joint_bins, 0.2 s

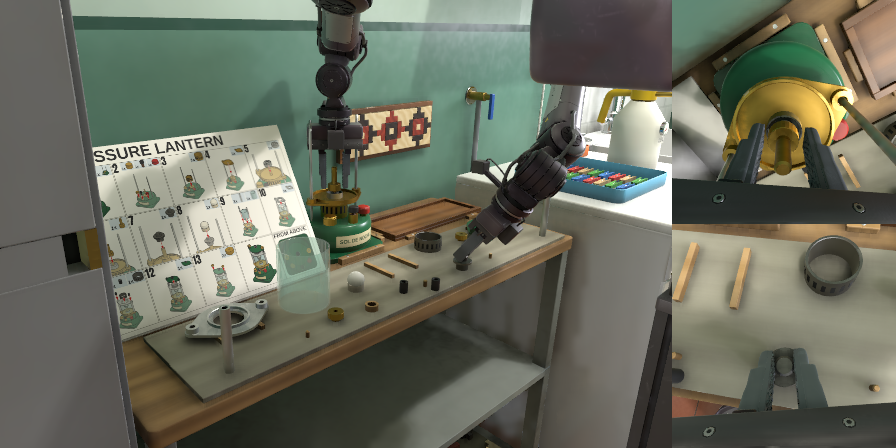R joints 62 30 -138 115 17 -69 -77, 319 -62 43, 57 13 -81, 22 -97 0, 17. L joints 83 -1 -111 44 -71 10 -78, 588 32 142, 0 0 -100, -59 -81 0, 34. Torso joints 835. Base. Camera -243 740 433, 72 -61 -33, -65 -76 0

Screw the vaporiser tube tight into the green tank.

128 128 128 128 128 128 128 31 129 129 125 131 130 130 119 46 128 128 128 128
